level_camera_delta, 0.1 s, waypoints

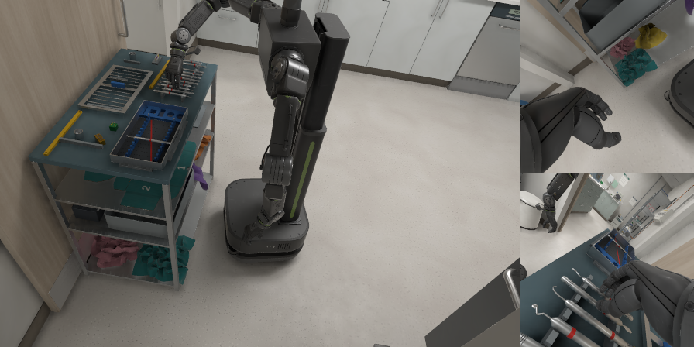R -259 904 1368, -1 99 -12, -13 -12 -98, 12, tips 13 27 105, 20 51 106, 5 51 105, -8 34 56, -18 33 50. L 122 1273 858, 25 97 3, 96 -26 13, 30, tips 13 -18 105, 18 -61 105, 3 -60 105, -10 -61 102, -23 -62 92. Base. Camera 1807, 8 72 69, 99 -11 0

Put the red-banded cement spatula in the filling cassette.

R499519501500500500499t500500500i500500499m500500500r500500500l500500501 L500500500500500500499t500500499i500501500m500500499r500500500l500500500 B500500500
